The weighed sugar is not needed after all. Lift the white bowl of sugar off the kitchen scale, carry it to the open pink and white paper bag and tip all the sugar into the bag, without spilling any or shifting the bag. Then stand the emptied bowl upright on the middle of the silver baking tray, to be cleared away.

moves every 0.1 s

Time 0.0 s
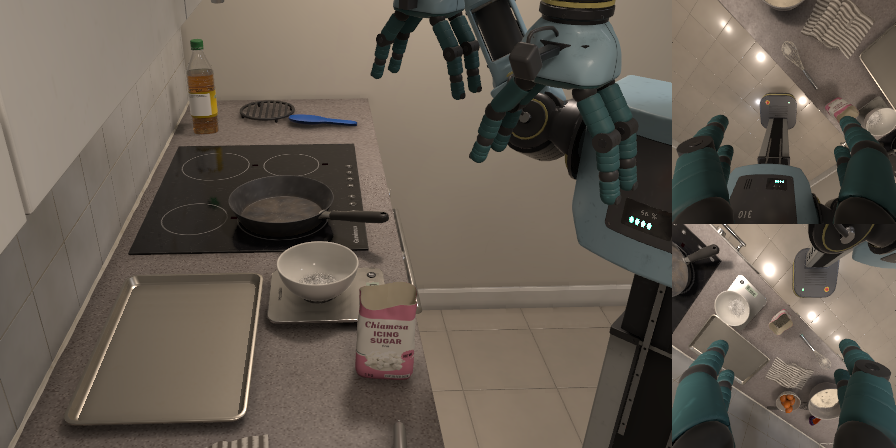C529 R530562464500600500572500431112t519434631i519566631m481566631r481434631e557538528 L551562393500600500427500569112t519566631i519434631m481434631r481566631e624532394

R502499500t500501500i500499500m500499500r500501500 L502500500
R498506501499497499500t500512500i500488500m500488500r500512500
R491515503498492498500
R481529505497486497500t500511499i500489499m500489499r500511499
R473540507496481495500t500511499i500490499m500490499r500510499e475528513
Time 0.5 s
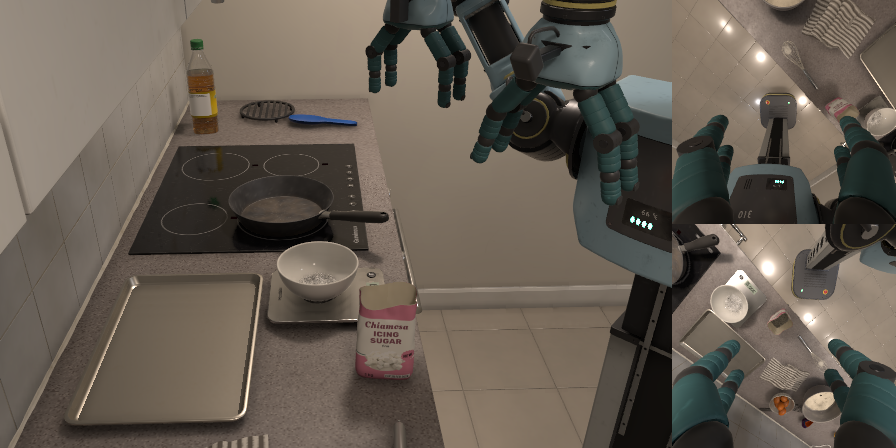C529 R526567465503600498578496438089t519448631i519553631m481553631r481447631e554542530 L551562393500600500427500569112t519566631i519434631m481434631r481566631e624532394

R468548508496477494500t500512500i500489500m500489500r500511500e481524511
R466552509496474493500t500513500i500488500m500488500r500512500e483523509
R467552510496473492500t500513500i500488500m500488500r500512500e481523506
R468552510496472492500t500512500i500488500m500488500r500512500e481520503
R469551509497472492500t500505500i500489500m500489500r500511500e478520499 L503499500
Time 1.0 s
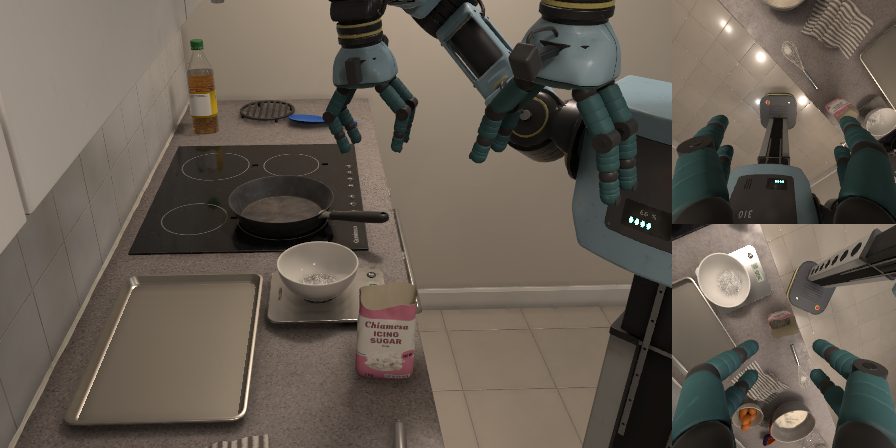C529 R513588468516599495594483469052t519468631i519536631m481536631r481464631e545552533 L551562393500600500427500569112t519566631i519434631m481434631r481566631e624532393

R470551509498472492500t500504500i500495500m500495500r500505500
R471550509499472492500t500501500i500499500m500499500r500501500e474519493
R473548509500472492500t500506499i500493499m500493499r500507499e475514489
R475546509500472492500t500501500i500498500m500498500r500502500e475513486
R477545509501473491500t500506499i500491498m500491498r500509498e476510483
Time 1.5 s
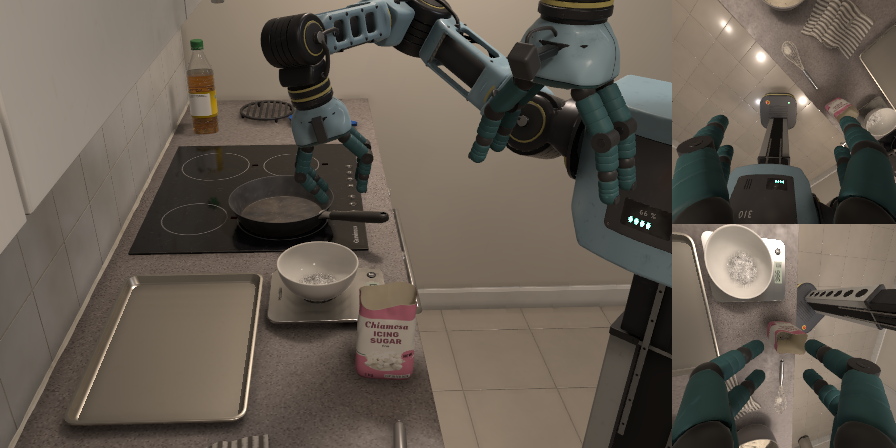C529 R501607472529596502595471506041t519472631i519529631m481529631r481471631e536558530 L551562393500600500427500569112t519566631i519434631m481434631r481566631e624532393

R478543509501473491500t500498500i500501500m500501500r500499500e475510480
R479542509502472491500e475511479
R481541509503472492500t500497501
R483540508504472492500
R485538508504472493500
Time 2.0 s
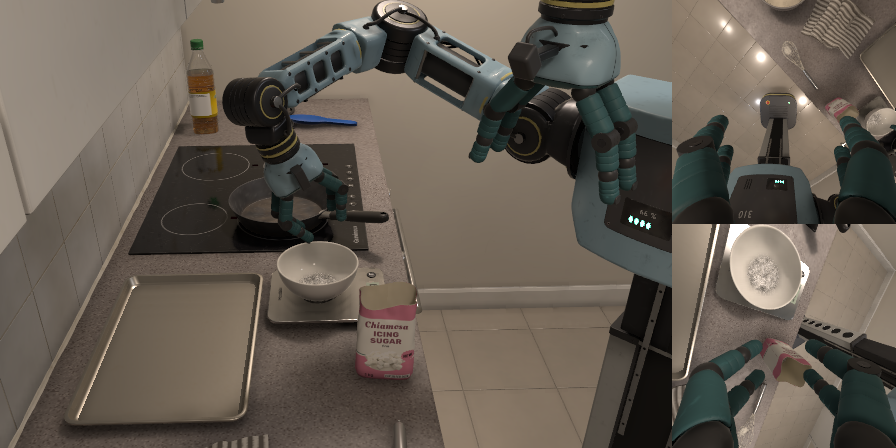C529 R493623475538591518582458539044t519470631i519530631m481530631r481470631e526563522 L551562393500600500427500569112t519566631i519434631m481434631r481566631e624531394

R486536507505472493500
R488535507505472493500
R490533507506472493500
R491532507506472494500
R493531506507472495500
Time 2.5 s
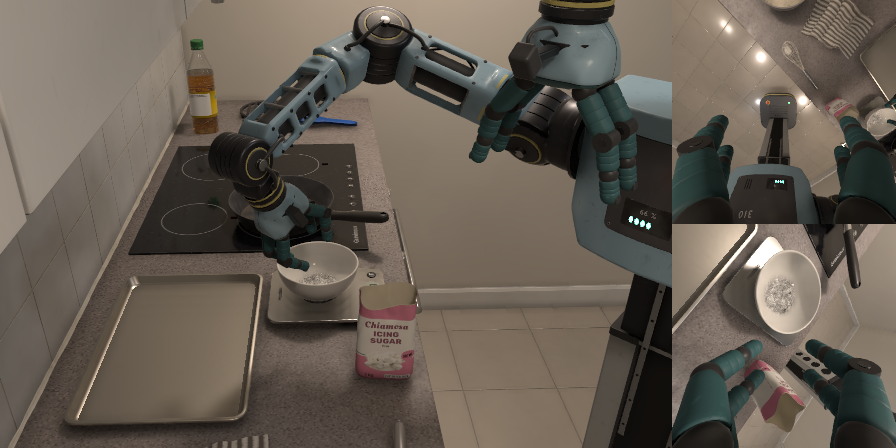C529 R488637479537584539557446562044t519470631i519530631m481530631r481470631e519563510 L551562393500600500427500569112t519566631i519434631m481434631r481566631e624531394

R495529506507472495500
R497528506508472495500
R499525506507473496500
R501523506507474497500
R502519505506477498500
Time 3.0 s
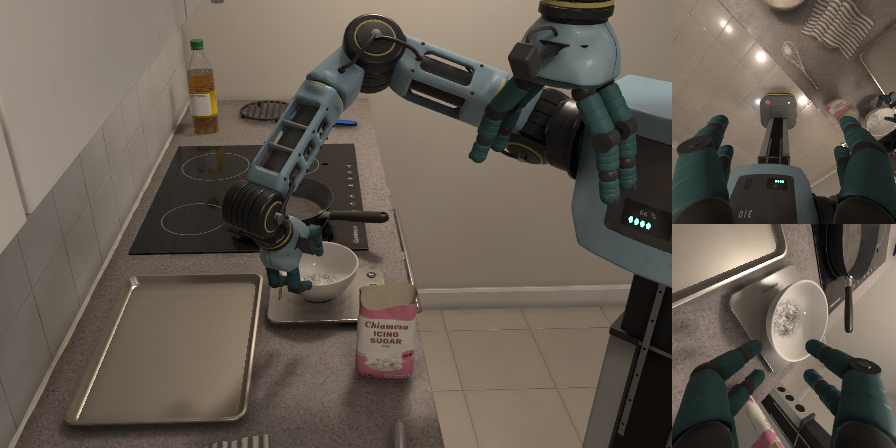C529 R486648482524577559528436572044t519470631i519530631m481530631r481470631e515564500 L551562393500600500427500569112t519566631i519434631m481434631r481566631e624531394

R502514505505482499500
R502509503504488499500
hold
R502502501501497500500
R502500500
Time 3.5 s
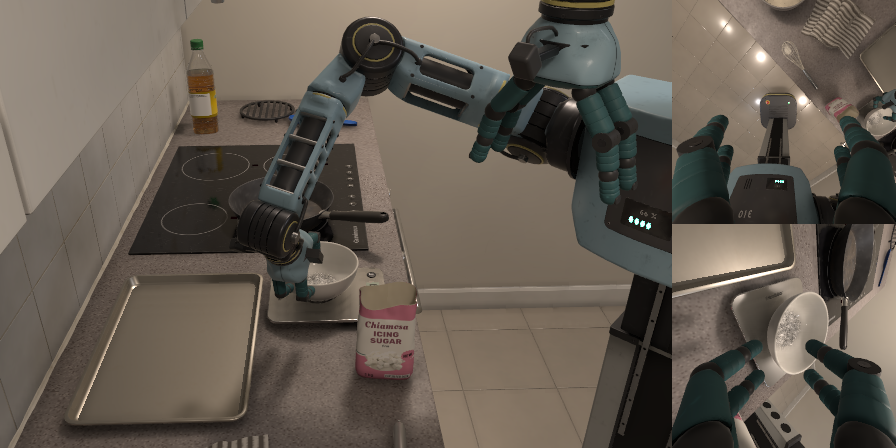C529 R486651483516574565517433572044t519470631i519530631m481530631r481470631e514564497 L551562393500600500427500569112t519566631i519434631m481434631r481566631e624531394

hold
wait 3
R502498501
R503498501
hold
hold
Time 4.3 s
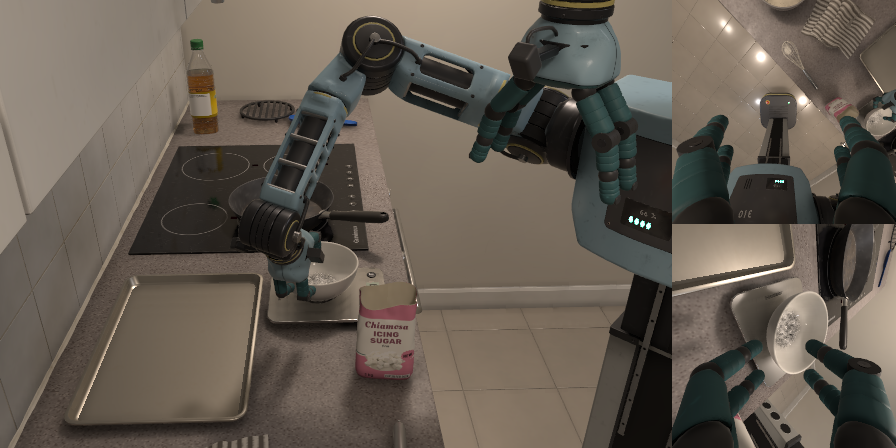C529 R487651483516574565517433572044t519470631i519530631m481530631r481470631e514564497 L551562393500600500427500569112t519566631i519434631m481434631r481566631e624531394

hold
R502500500t500502500i500499500m500499500r500501500
R503507503t500505500i500495500m500495500r500505500
R504515506t500505500
R505522510t500506500i500495500m500495500r500505500
R505526511t500506500i500495500m500495500r500505500
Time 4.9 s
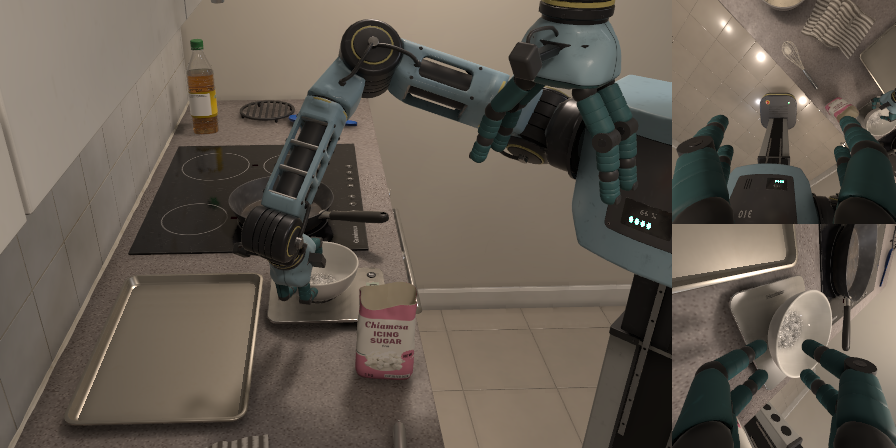C529 R487655484516574565517433572034t519476631i519526631m481526631r481474631e514565497 L551562393500600500427500569112t519566631i519434631m481434631r481566631e624531394

R505528511t500506500i500495500m500495500r500505500
R505528511t500506500i500496500m500496500r500504500
R505525509t500506500i500496500m500496500r500504500
R504520508t500506500i500496500m500496500r500504500
R503513505t500503500i500496500m500496500r500504500
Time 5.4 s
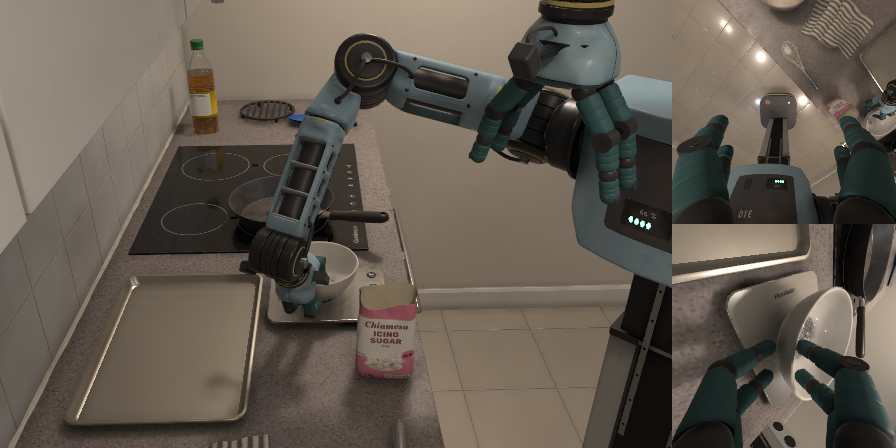C529 R488665488516574565517433572018t519485631i519519631m481519631r481481631e512570496 L551562393500600500427500569112t519566631i519434631m481434631r481566631e624531394

Rt500499499i500496500m500496500r500504500
Ri500496500m500496500r500504500
Rt500498500i500496500m500496500r500504500
Ri500496500m500496500r500504500
Ri500496500m500496500r500504500
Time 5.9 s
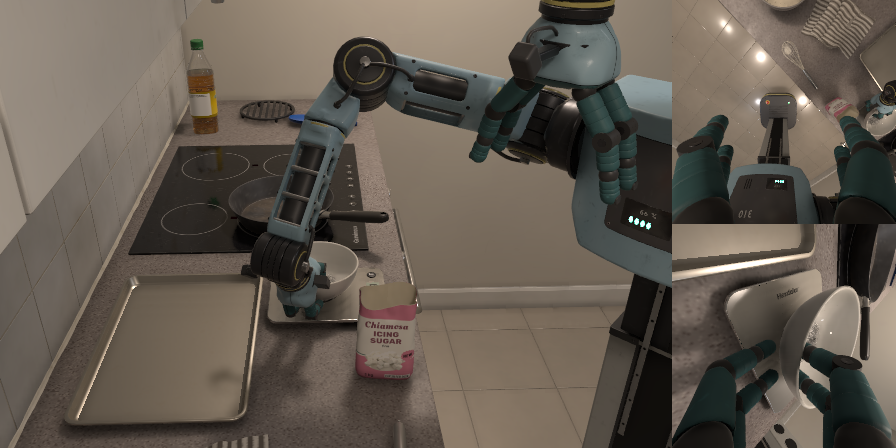C529 R489667489516574565517433572013t519484631i519514631m481514631r481486631e512571496 L551562393500600500427500569112t519566631i519434631m481434631r481566631e624531394

Ri500496500m500496500r500504500
Ri500496500m500501500r500504500
Ri500496500m500501500r500504500
Ri500501500r500504500
Ri500501500r500504500
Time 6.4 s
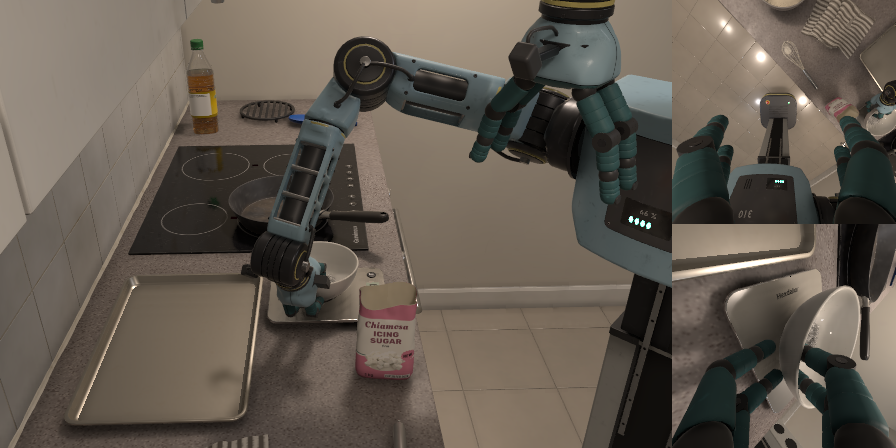C529 R489667489516574565517433572010t519484631i519510631m481513631r481491631e512571496 L551562393500600500427500569112t519566631i519434631m481434631r481566631e624531394

Rt500503499i500495498m500496498r500503498
Rt500510496i500483492m500484493r500514492
Rt500518492i500471484m500472485r500526484
Rt500521489i500466477m500466478r500533477
Rt500517490i500469478r500533476
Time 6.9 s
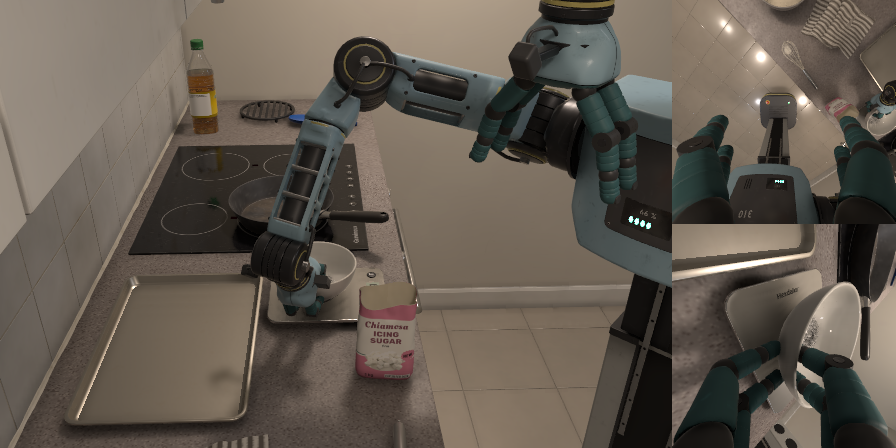C529 R489667489516574565518433572000t519491628i519506629m481510630r481494630e512571496 L551562393500600500427500569112t519566631i519434631m481434631r481566631e624531394

hold
Rt500516491
hold
hold
hold
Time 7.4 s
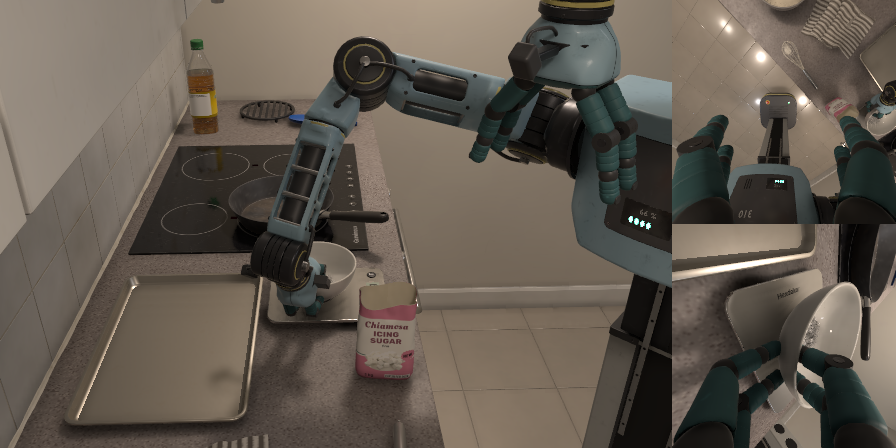C529 R489667489516575565517433573000t519492628i519506629m481509630r481494630e512571496 L551562393500600500427500569112t519566631i519434631m481434631r481566631e624531394

R502489499
R503478496
R503463491501504500500e506487509
R504452485501509500500
R503445480501515500500
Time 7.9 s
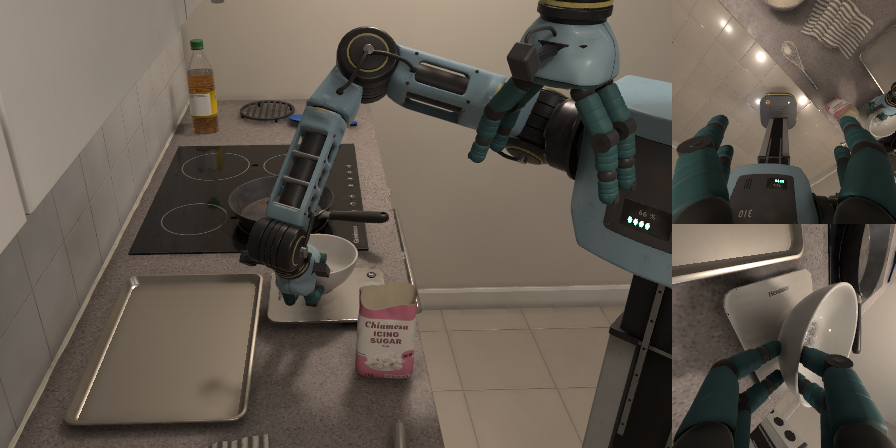C529 R489659487518575564520434572000t519492628i519506630m481510630r481494630e514567499 L551562393500600500427500569112t519566631i519434631m481434631r481566631e624532394

R502444477501520499500
R501449476500523497500
R501455477498525495500
R501461478497525493500e500493487
R502464479495524492500e500493487
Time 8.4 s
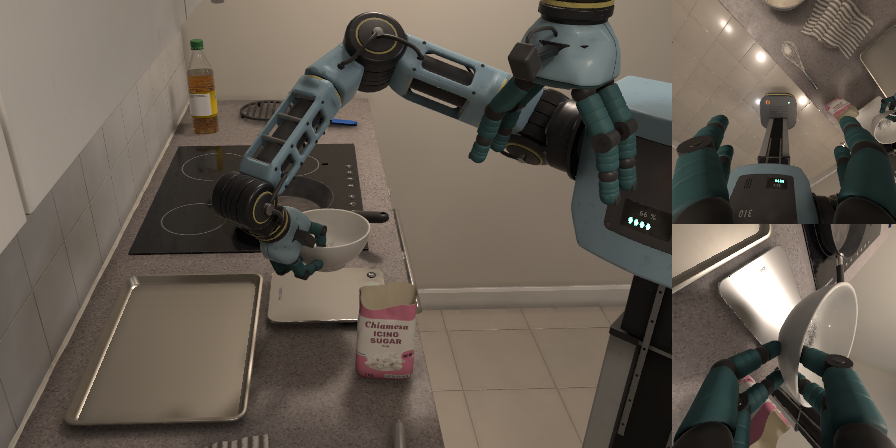C529 R489640478538575553538434565000t519492628i519506630m481510630r481494630e515563498 L551562393500600500427500569112t519566631i519434631m481434631r481566631e624532394

R503468480494524492500
R504470481493523492500t500515492m500467477r500532477
R505473481492523493500
R505475482492523493500
R506477482491523493500
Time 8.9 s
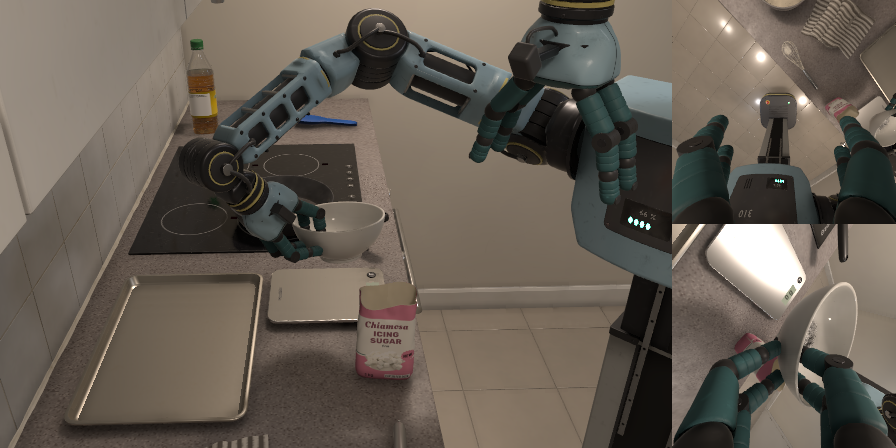C529 R491629469559575530552437558000t519492628i519506629m481510630r481494630e516562498 L551562393500600500427500569112t519566631i519434631m481434631r481566631e624531394

R506479482490523493500
R508481481488522493500
R509483481487522494500
R510486480486521495500
R511488480486521495500
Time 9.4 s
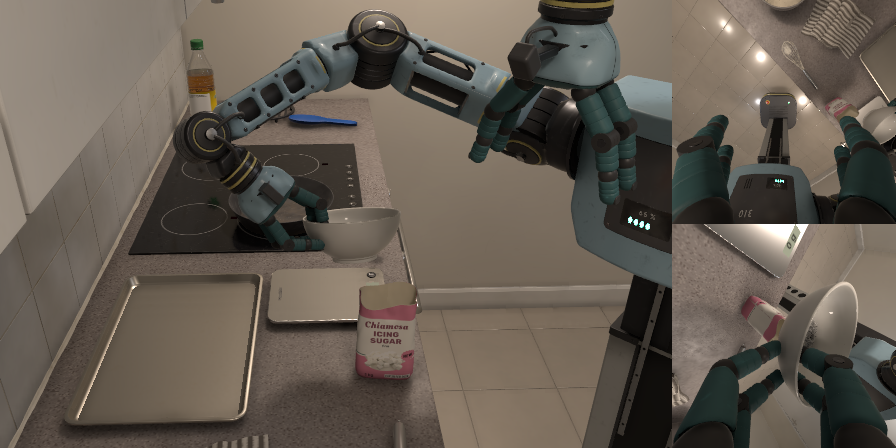C529 R493622461569572498563441550000t519492628i519506629m481510630r481494630e517563505 L551562393500600500427500569112t519566631i519434631m481434631r481566631e624532394

R512491478485520496500
R513494477484519496500
R514499475482518498500
R515504473480517498500
R516510471479515500500
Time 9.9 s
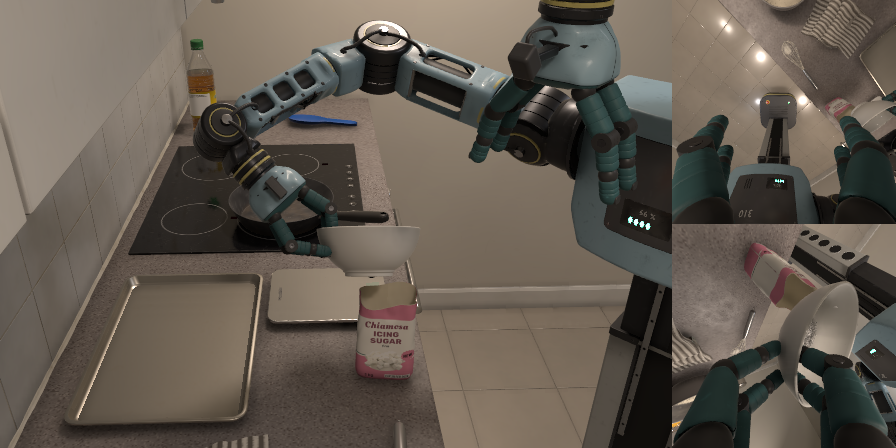C529 R497621451567565465574449545000t519492628i519506629m481510630r481494630e520571517 L551562393500600500427500569112t519566631i519434631m481434631r481566631e624532393

R517514470478513500500
R516517471480509501500
R514517475483506501500
R510513483488503501500
R507507491
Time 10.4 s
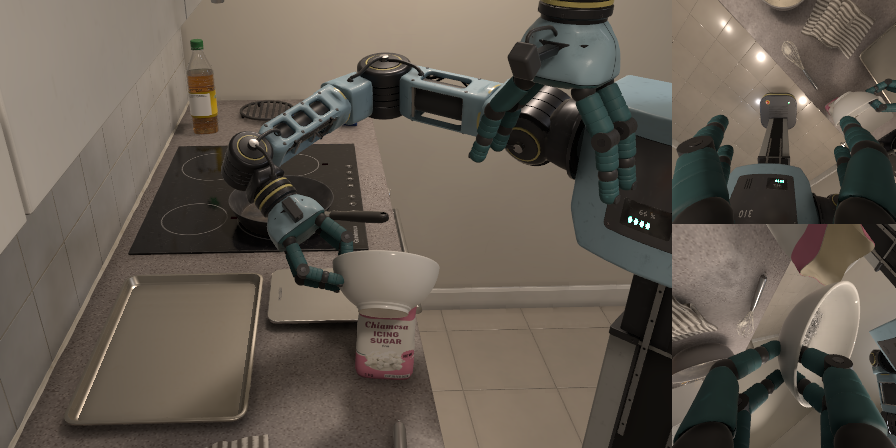C529 R502627440561554442579461547000t519491628i519505629m481510630r481494630e523584525 L551562393500600500427500569112t519566631i519434631m481434631r481566631e624532393

hold
Rt499515493m500467476r500532476
hold
hold
hold
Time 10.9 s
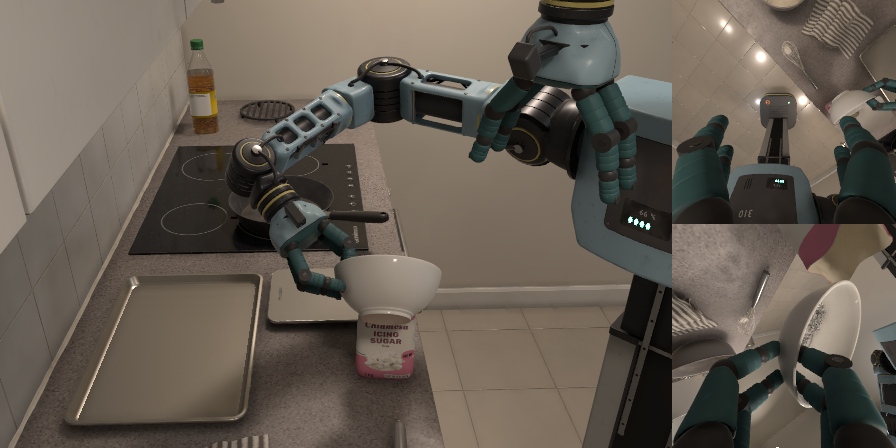C529 R502628439560553440580463548000t518491628i519505629m481510630r481494630e523586525 L551562393500600500427500569112t519566631i519434631m481434631r481566631e624532394

hold
hold
R504498502500500499500
hold
hold
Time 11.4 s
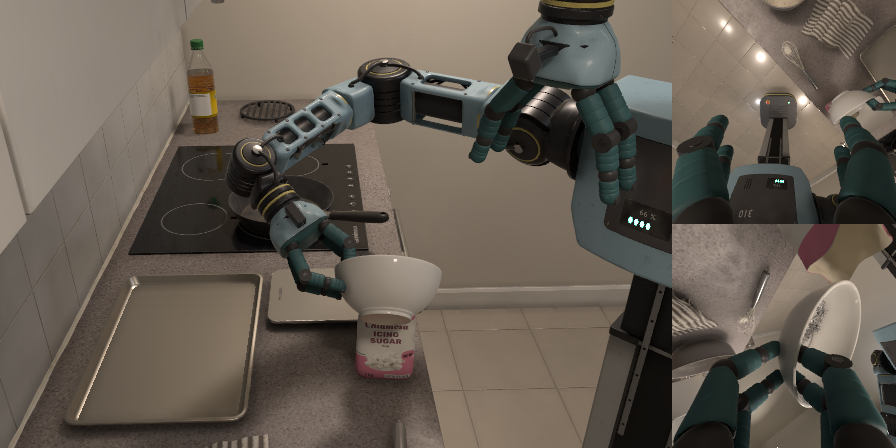C529 R502628439560553440580463548000t518491628i519505629m481510630r481494630e523587526 L551562393500600500427500569112t519566631i519434631m481434631r481566631e624532394

hold
hold
hold
hold
hold
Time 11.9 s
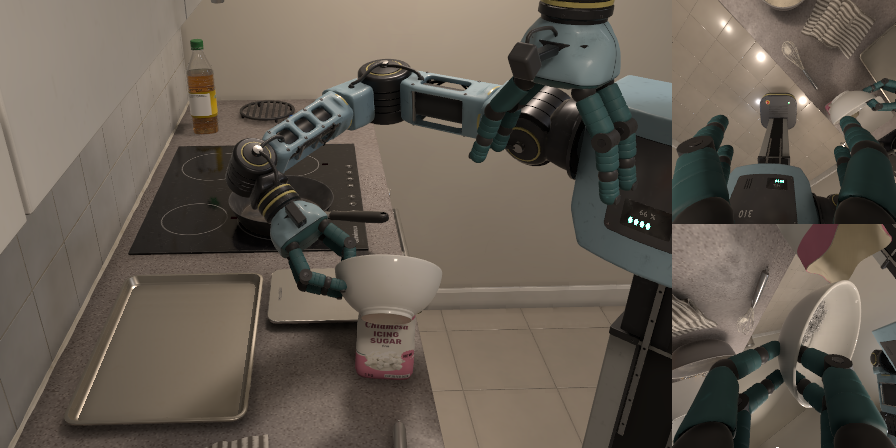C529 R502628439560553440580463548000t518491628i519505629m481510630r481494630e523587526 L551562393500600500427500569112t519566631i519434631m481434631r481566631e624532394

R504497504495501500500e507528507
R504496507489501501500
R505495511483502502500
R506494514479503502500i500471479m500466475
R507493515478503502500
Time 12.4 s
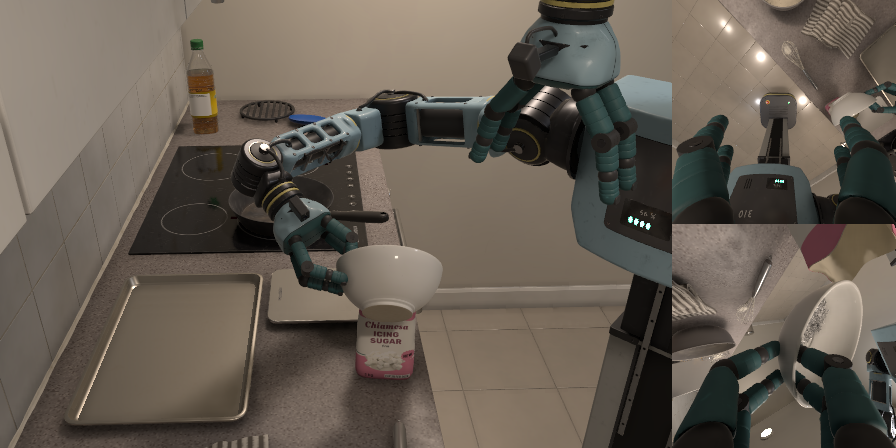C529 R503626441558545432581472551000t518491628i519505629m481510630r481494630e529603529 L551562393500600500427500569112t519566631i519434631m481434631r481566631e624531393

R506493515478503503500
R505494514481502502500
R504496513483502502500
R503497511485502501500
R503498510487501501500
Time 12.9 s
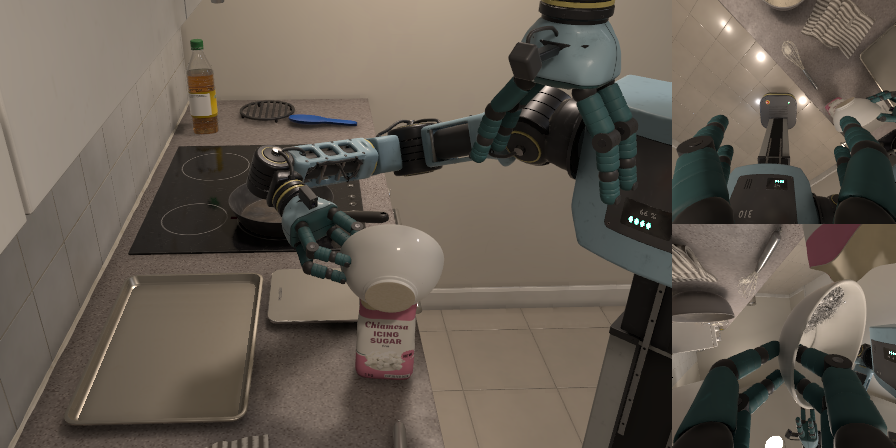C529 R504624446554528420584489553000t518491628i519505629m481509630r481494630e539617532 L551562393500600500427500569112t519566631i519434631m481434631r481566631e624531393

R503498509488501500500
R503497508489501500500
R503497507490501500500
R503497507490501501500
R503497507491501501500
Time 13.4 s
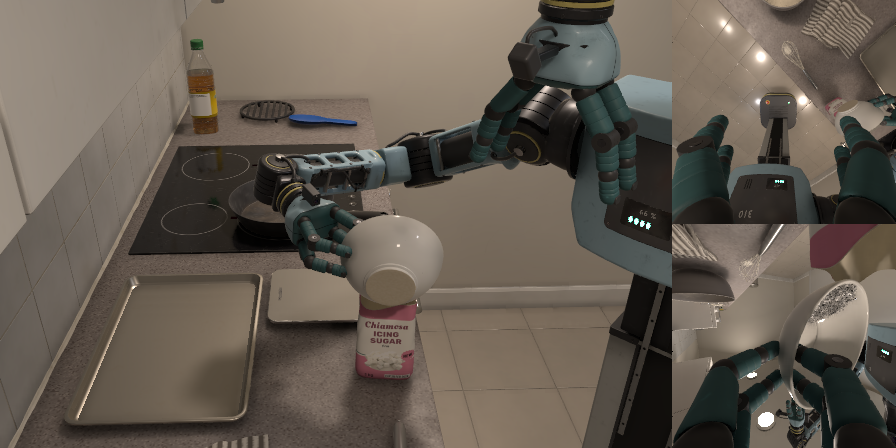C529 R505624449552516416585498553000t518491628i519505629m481509630r481494630e543623531 L551562393500600500427500569112t519566631i519434631m481434631r481566631e624531393

R503497507491501500500
R503497507491501500500
R503497507490501500500
R503497507490501500500
R503498507490501500500i500472480
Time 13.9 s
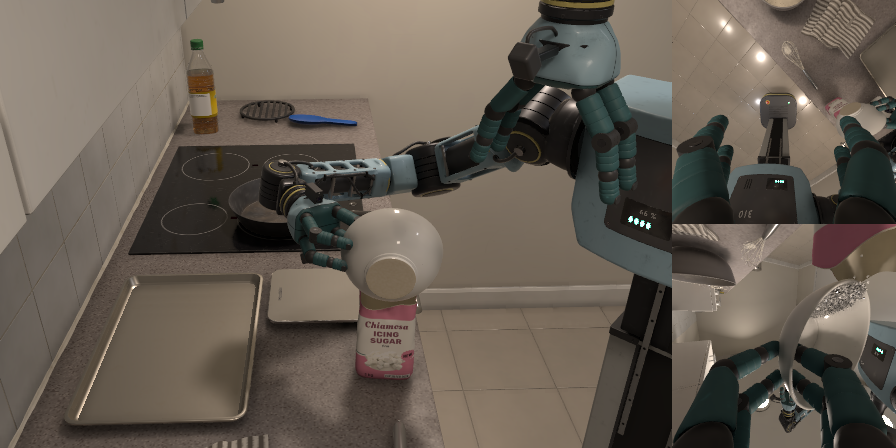C529 R505623452551506414586506551000t518491628i519505629m481509630r481494630e547627531 L551562393500600500427500569112t519566631i519434631m481434631r481566631e624531393

R503498507491501500500
R503498507491501500500
R503498507490500501500
R503499507490500500500
R502499507490501500500
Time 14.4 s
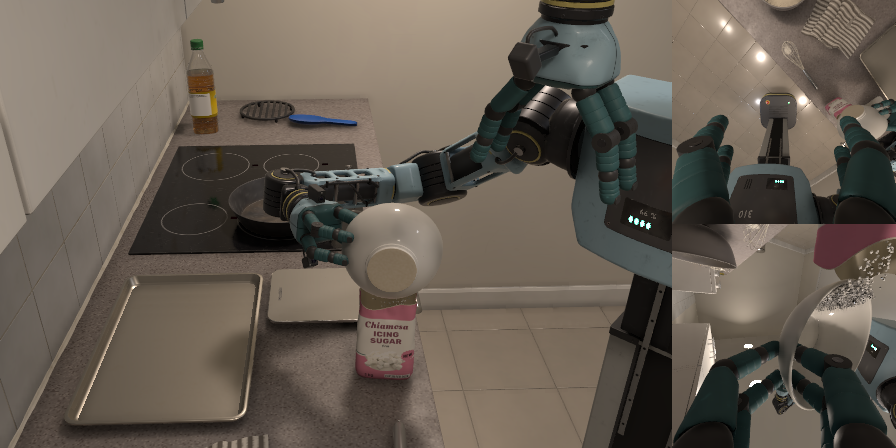C529 R505622455550495413586513549000t518491628i519505629m481509630r481494630e550631529 L551562393500600500427500569112t519566631i519434631m481434631r481566631e624531393

R503499507490501500500
R503499507490501500500
R503499507490501500500
R503500508489501500500
R503500509488501500500
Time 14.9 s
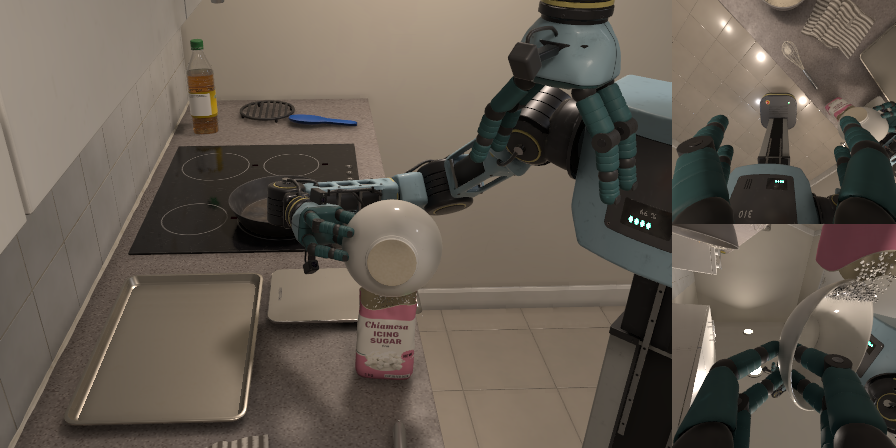C529 R506622457549484414587520545000t518491628i519505629m481509630r481494630e552634527 L551562393500600500427500569112t519566631i519434631m481434631r481566631e624531393

R503500509487502500500
R503501508488502500500
R503500506491501500500
hold
hold
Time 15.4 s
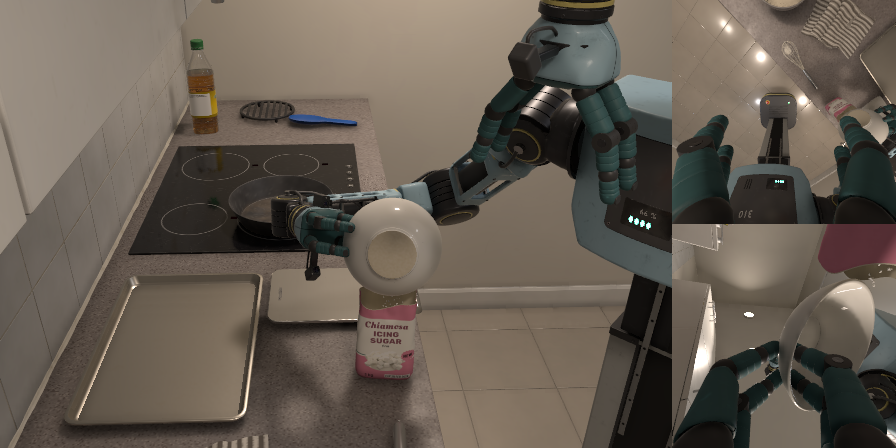C529 R506623460547473416587527540000t518491628i519505629m481509630r481494630e555637525 L551562393500600500427500569112t519566631i519434631m481434631r481566631e624532393

hold
hold
Ri500473481
hold
R501498499
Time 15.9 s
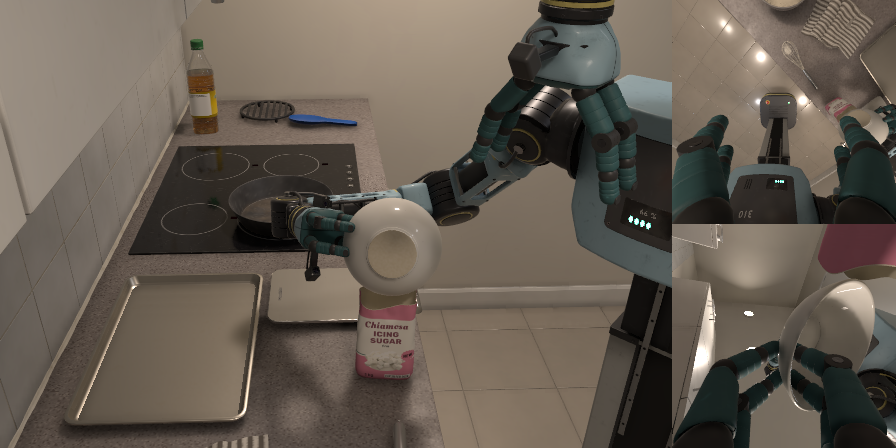C529 R506623461547472416587527540000t518491628i519505629m481509630r481494630e555638525 L551562393500600500427500569112t519566631i519434631m481434631r481566631e624532393

hold
hold
hold
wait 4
R495495500505500499500
R488492501511501499500
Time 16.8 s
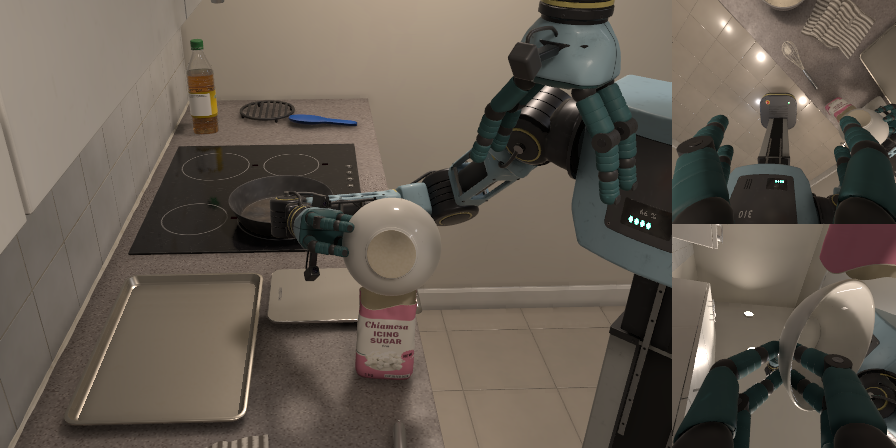C529 R505622460547473416587527541000t518491628i519505629m481509630r481494630e554637525 L551562393500600500427500569112t519566631i519434631m481434631r481566631e624532393

R481489502518502498500
R476489503522504498500
R474490504523506497500
R474492504523508496500
R475493505523510495500
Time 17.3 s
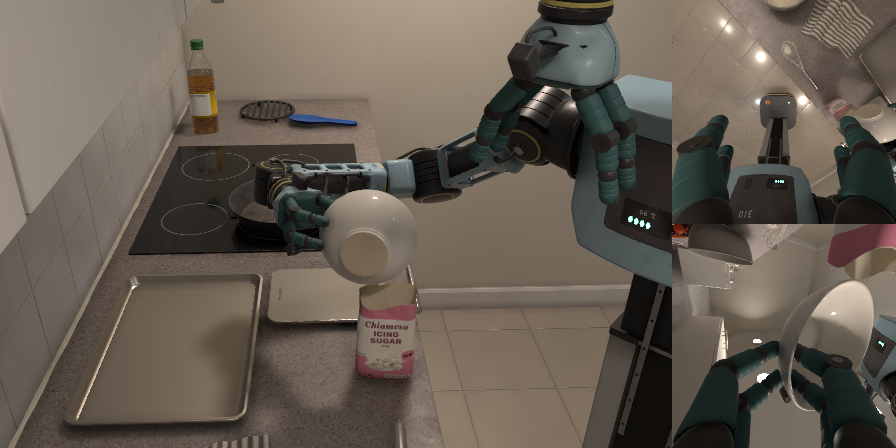C529 R496620461542496409590513542000t518491628i519505629m481509630r481494630e547628530 L551562393500600500427500569112t519566631i519434631m481434631r481566631e624531393

R476495506523511495500
R477497508522512494500
R477498508521513493500
R477499509521513492500
R478500510520514492500
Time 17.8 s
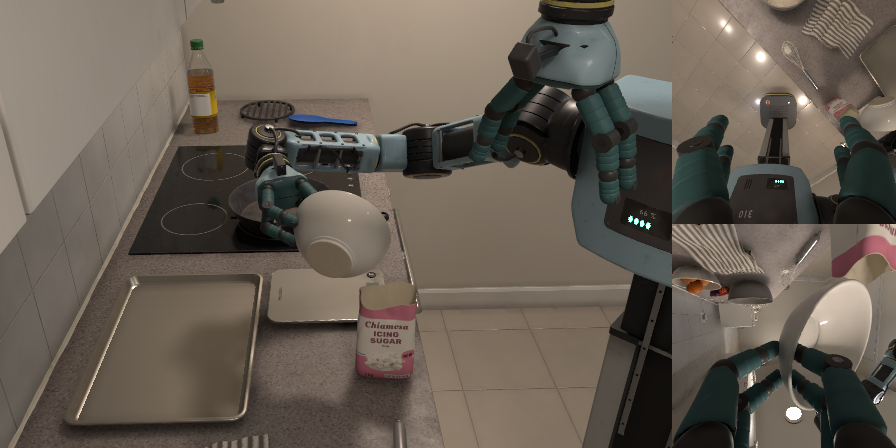C529 R485620464528522407596494528000t518491628i519505629m481509630r481494630e543619535 L551562393500600500427500569112t519566631i519434631m481434631r481566631e624531393

R479501510519514491500
R480502510518515490500
R480503511518516490500
R481504512517516489500i500473482m500466474r500533475
R482504512516516488500
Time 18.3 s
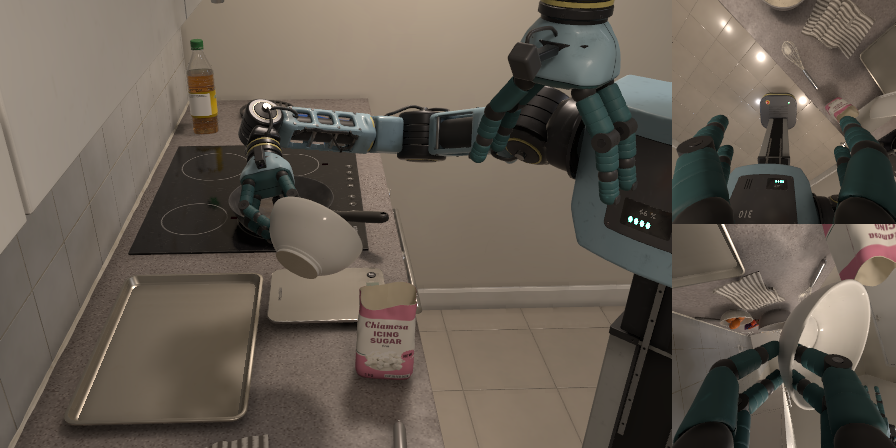C529 R476622469514543411597477504000t518491628i519505629m481509630r481494630e542612537 L551562393500600500427500569112t519566631i519434631m481434631r481566631e624531393

R483505512515517488500
R483505512515517487500
R484506512514517487500
R485506512513517486500
R486507512512518486500
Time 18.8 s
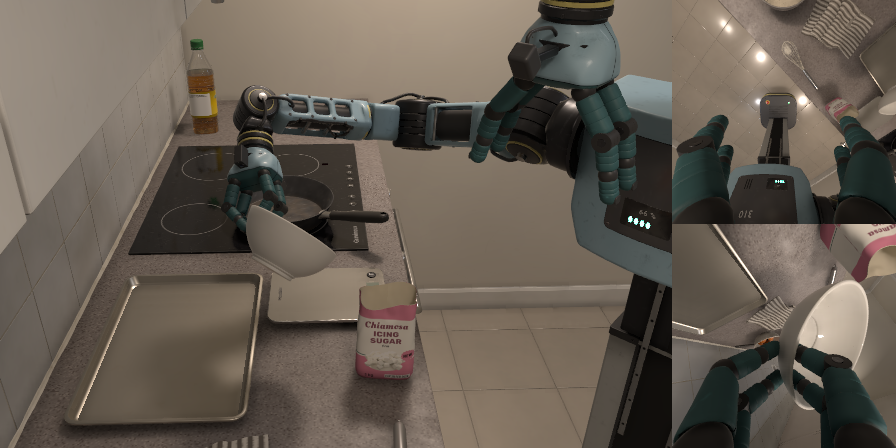C529 R468625474504559419590462477000t518491628i519505629m481509630r481494630e540606538 L551562393500600500427500569112t519566631i519434631m481434631r481566631e624531393

R487507512511518485500
R488508512510519485500
R488508512509519484500
R489509511508519484500
R490509511507519484500
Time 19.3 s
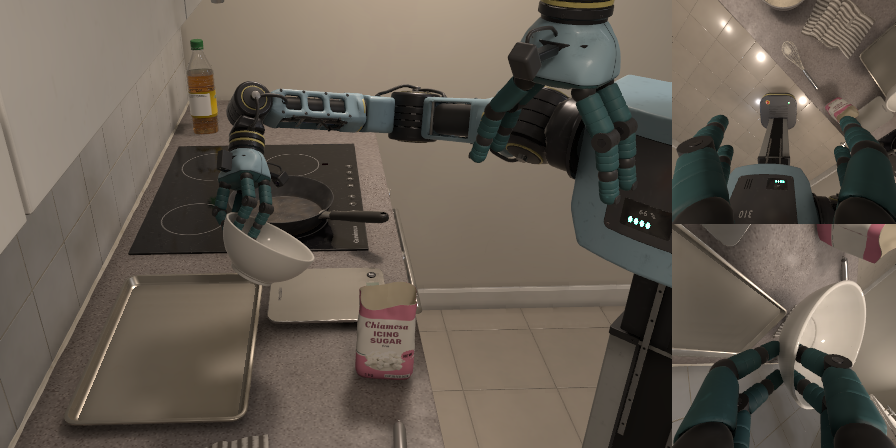C529 R462629479498570428571451450000t518491628i519505629m481509630r481494630e537602537 L551562393500600500427500569112t519566631i519434631m481434631r481566631e624531393

R490510510506519485500e494497496
R491510510505520485500
R491510510504520485500
R492510509503521484500
R493512509502521484500
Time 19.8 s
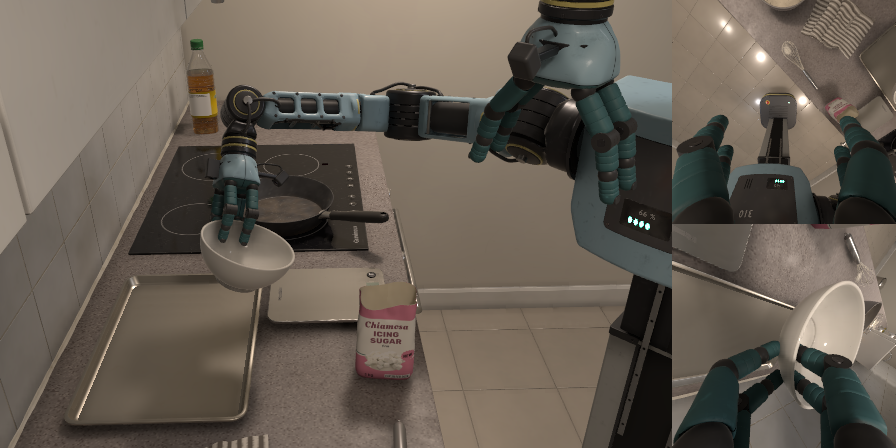C529 R458634483495576435543443430000t518491628i519505629m481509630r481494630e535601536 L551562393500600500427500569112t519566631i519434631m481434631r481566631e624532393

R493512508501521485500
R493513507500521486500
R493514506499521486500
R493515505498522487500
R493516505497522487500
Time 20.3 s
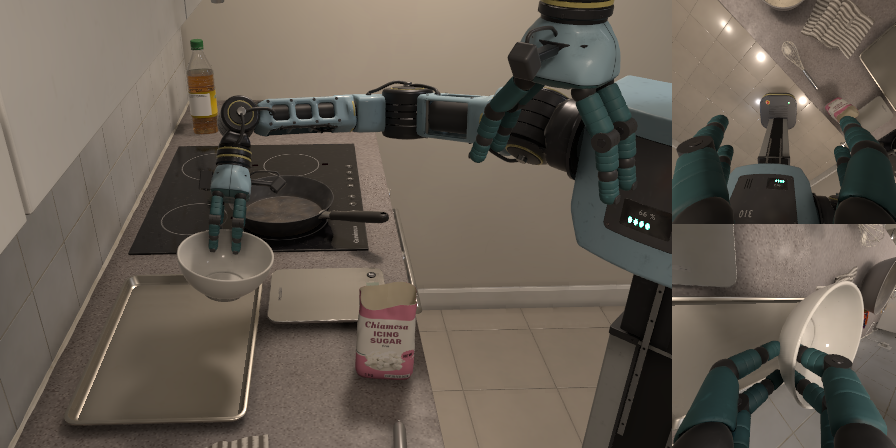C529 R454641485492577437509438422000t518491628i519505630m481509630r481494630e534600536 L551562393500600500427500569112t519566631i519434631m481434631r481566631e624532393

R493517504497523489500
R492518503497524490500
R490520502497524492500
R488525501497525494500
R486529500498525497500e501508499
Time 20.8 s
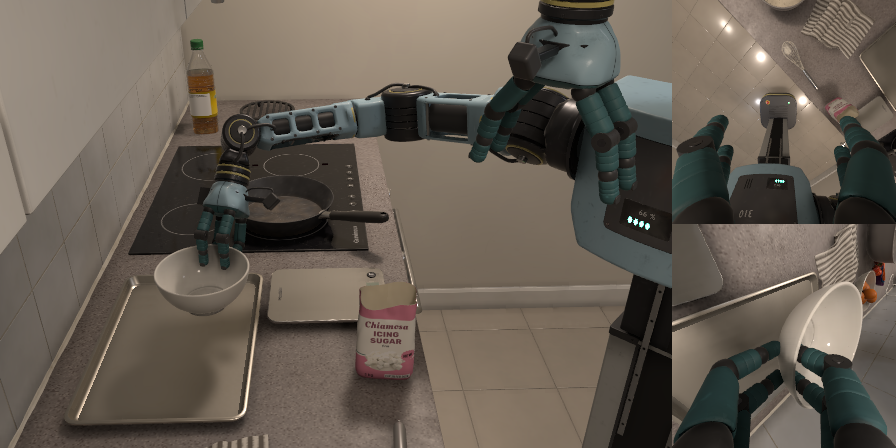C529 R449649486482577439476436427000t518491628i519505630m481509630r481494630e534600536 L551562393500600500427500569112t519566631i519434631m481434631r481566631e624532393

R482537500498522499500e497506495
R480542499499517500500e487502488
R482541500t500514493i500472481
R486535502500506501500
R492525504
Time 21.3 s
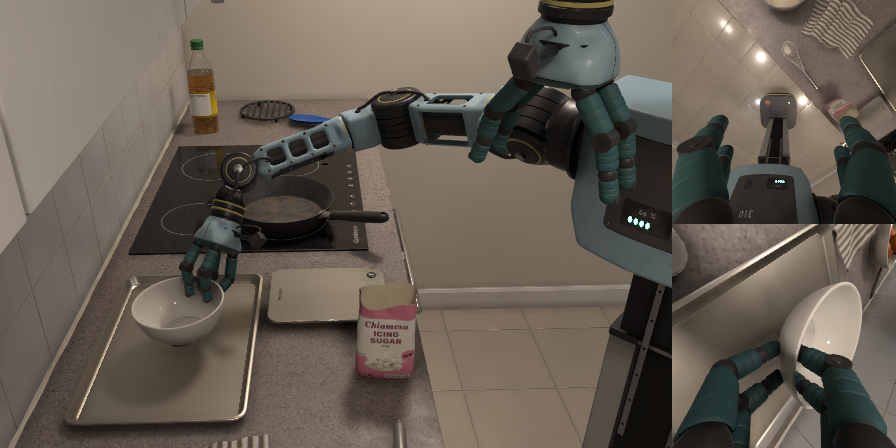C529 R441665486472577443459436435000t519491628i519505630m481509630r481494630e530601531 L551562393500600500427500569112t519566631i519434631m481434631r481566631e624532393

R496516503
R500508502
hold
hold
hold
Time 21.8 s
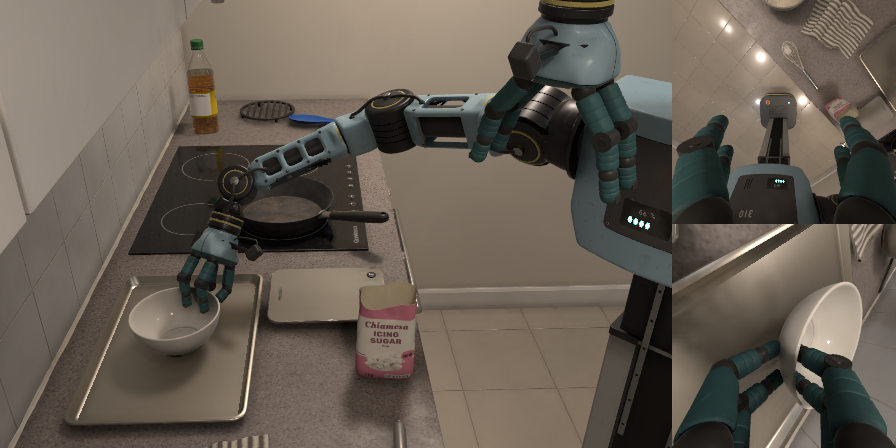C529 R440670487470577444459436435000t519491628i519505630m481509630r481494630e528602529 L551562393500600500427500569112t519566631i519434631m481434631r481566631e624531393

hold
R502497500499500501500
hold
R503498500t500507497i500485492m500481489r500518490
R503497501500500501500t500500501i500499500m500499500r500501500
Rt500498500i500502500m500502500r500498500
R503497501t500496500i500504500m500504500r500496500
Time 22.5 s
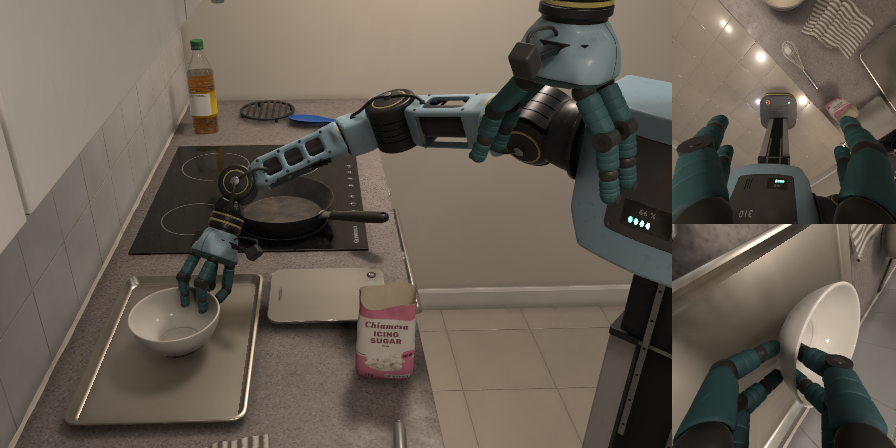C529 R440670487469577444460436435002t519489629i519508631m481512631r481492630e528602529 L551562393500600500427500569112t519566631i519434631m481434631r481566631e624531393

Rt500489500i500515499m500510499r500486500
R503497501t500475501i500525500m500523500r500473500
R504495502t500479501m500519500r500477500
R505490503t500490501m500512500r500487500
R507482505i500505500m500504500
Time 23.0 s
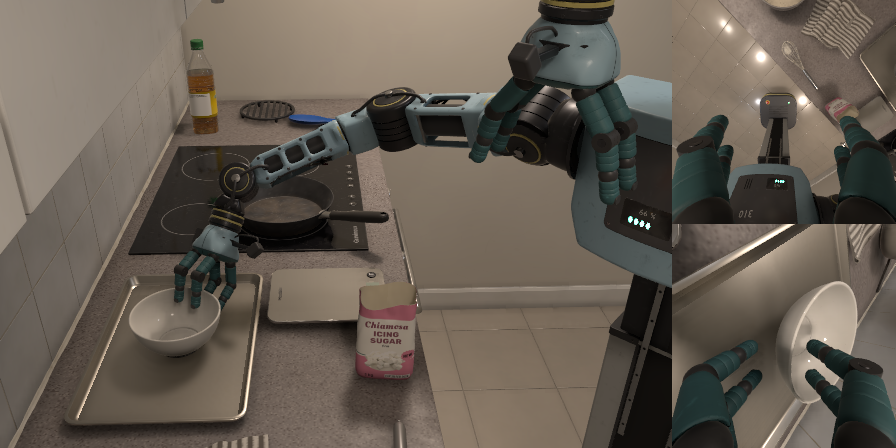C529 R440668487469577444460436435050t519466630i519532631m481532630r481467631e529601530 L551562393500600500427500569112t519566631i519434631m481434631r481566631e624532393

R510473507
R516463509
R522454512e528512521
R528449513e533519520
R534447514e535522518
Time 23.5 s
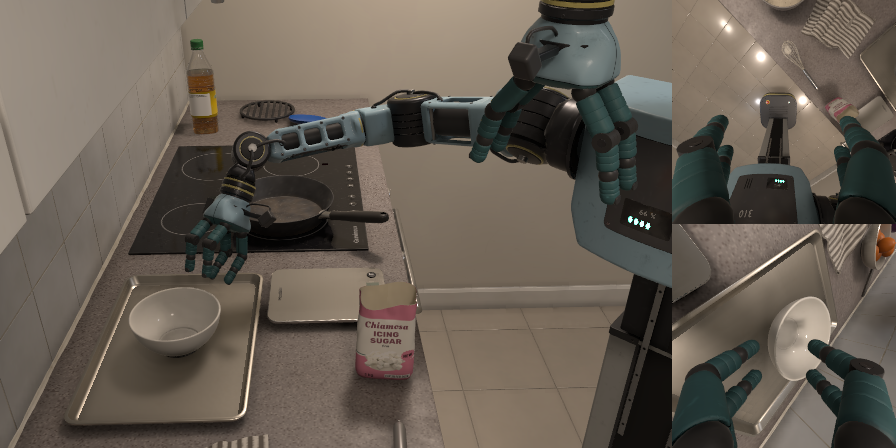C529 R447653491469576443460436435049t519467631i519532631m481533631r481467631e538604537 L551562393500600500427500569112t519566631i519434631m481434631r481566631e624532393

R537450513e533523514
R538457510e530522510
R535465507e525518507
R530474504
R522482502
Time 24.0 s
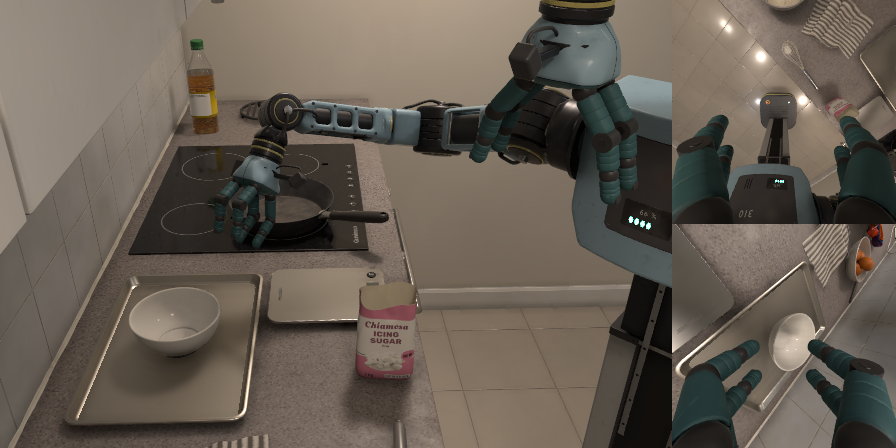C529 R460638494468577444460436435049t519467631i519532631m481533631r481467631e550612542 L551562393500600500427500569112t519566631i519434631m481434631r481566631e624532393

R514490500
hold
R504498500
hold
hold
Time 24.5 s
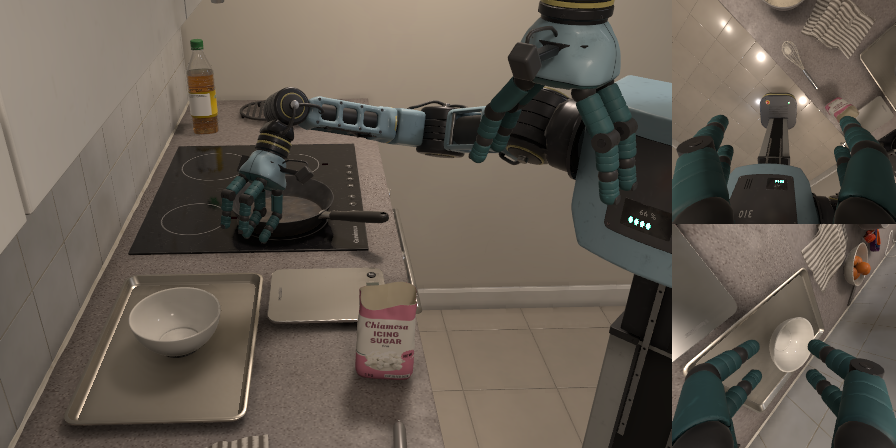C529 R462637494469577444460436435049t519467631i519532631m481533631r481467631e552612542 L551562393500600500427500569112t519566631i519434631m481434631r481566631e624532393

hold
hold
hold
hold
hold
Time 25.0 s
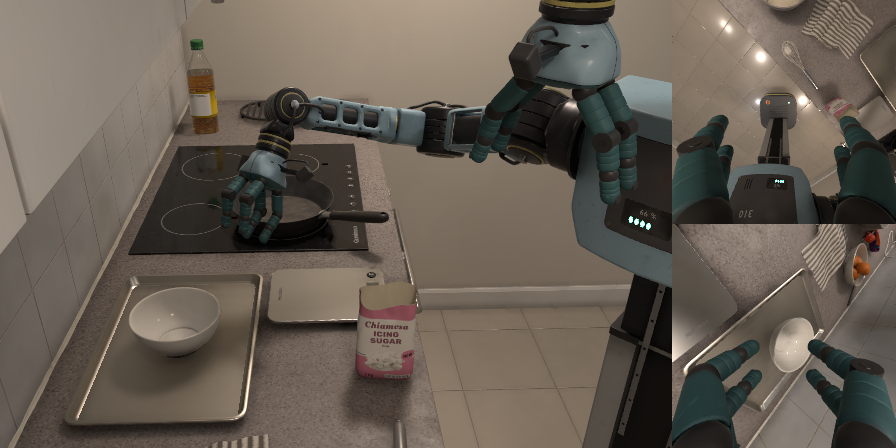C529 R462637494469577443460436435049t519467631i519532631m481533631r481467631e552612542 L551562393500600500427500569112t519566631i519434631m481434631r481566631e624532393

done
